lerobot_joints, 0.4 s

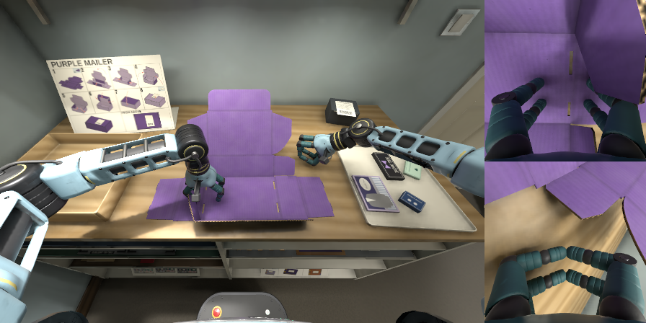R joints 87 54 -108 78 -44 43 112, 592 -216 26, 30 64 -71, 30 64 71, 0, tips 19 -5 109, 19 8 109, -19 7 109, -19 -6 109. L joints 73 40 -83 110 -103 91 160, 424 114 17, 0 0 -100, -2 100 0, 60, tips 19 38 131, 19 -38 131, -19 -38 131, -19 38 131. Torso joints 652. Base. Head 0 49. Camera 129 -1 510, 66 0 -75, 0 -100 0
{"right_j1.pos": 87.4, "right_j2.pos": 54.4, "right_j3.pos": -107.6, "right_j4.pos": 77.8, "right_j5.pos": -43.5, "right_j6.pos": 42.9, "right_j7.pos": 112.5, "right_grip.pos": 0, "right_thumb_x.pos": 18.6, "right_thumb_y.pos": -5.3, "right_thumb_z.pos": 108.6, "right_index_x.pos": 18.6, "right_index_y.pos": 8.3, "right_index_z.pos": 108.8, "right_middle_x.pos": -18.6, "right_middle_y.pos": 7.2, "right_middle_z.pos": 108.7, "right_ring_x.pos": -18.6, "right_ring_y.pos": -5.7, "right_ring_z.pos": 108.6, "left_j1.pos": 73.2, "left_j2.pos": 39.9, "left_j3.pos": -82.5, "left_j4.pos": 110.2, "left_j5.pos": -103.3, "left_j6.pos": 91.0, "left_j7.pos": 160.4, "left_grip.pos": 54, "left_thumb_x.pos": 18.8, "left_thumb_y.pos": 38.2, "left_thumb_z.pos": 131.0, "left_index_x.pos": 18.6, "left_index_y.pos": -38.0, "left_index_z.pos": 131.2, "left_middle_x.pos": -18.6, "left_middle_y.pos": -38.2, "left_middle_z.pos": 131.2, "left_ring_x.pos": -18.6, "left_ring_y.pos": 37.7, "left_ring_z.pos": 130.9, "t1.pos": 652.0, "forward.pos": 0.0, "left.pos": 0.0, "turn_left.pos": 0.0, "pan.pos": 0.0, "tilt.pos": 48.7}

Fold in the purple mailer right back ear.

{"right_j1.pos": 93.4, "right_j2.pos": 55.4, "right_j3.pos": -115.3, "right_j4.pos": 90.9, "right_j5.pos": -53.2, "right_j6.pos": 29.5, "right_j7.pos": 131.7, "right_grip.pos": 0, "right_thumb_x.pos": 18.6, "right_thumb_y.pos": -4.7, "right_thumb_z.pos": 108.0, "right_index_x.pos": 18.6, "right_index_y.pos": 7.0, "right_index_z.pos": 108.0, "right_middle_x.pos": -18.6, "right_middle_y.pos": 6.0, "right_middle_z.pos": 107.4, "right_ring_x.pos": -18.6, "right_ring_y.pos": -4.3, "right_ring_z.pos": 107.3, "left_j1.pos": 72.3, "left_j2.pos": 39.6, "left_j3.pos": -83.4, "left_j4.pos": 109.7, "left_j5.pos": -104.3, "left_j6.pos": 90.0, "left_j7.pos": 160.3, "left_grip.pos": 51, "left_thumb_x.pos": 19.5, "left_thumb_y.pos": 34.0, "left_thumb_z.pos": 131.4, "left_index_x.pos": 18.6, "left_index_y.pos": -39.7, "left_index_z.pos": 131.9, "left_middle_x.pos": -18.6, "left_middle_y.pos": -38.5, "left_middle_z.pos": 131.5, "left_ring_x.pos": -18.6, "left_ring_y.pos": 38.7, "left_ring_z.pos": 131.0, "t1.pos": 651.0, "forward.pos": 0.1, "left.pos": 0.0, "turn_left.pos": 0.0, "pan.pos": -0.1, "tilt.pos": 48.5}
